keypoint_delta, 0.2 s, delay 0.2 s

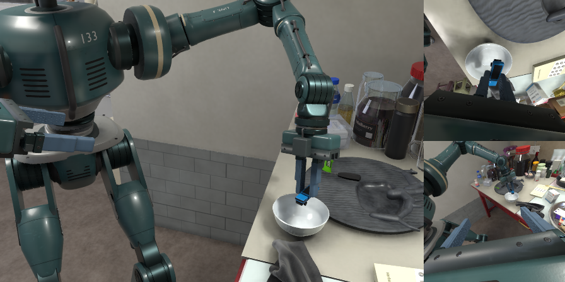R -219 283 552, 74 39 55, 61 -4 -79, 110. L 199 498 697, -3 94 -33, 74 -20 -65, 21. Camera 1376, 0 48 88, 100 0 0

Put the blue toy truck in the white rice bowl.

R500500500 L492506494490502507506499496
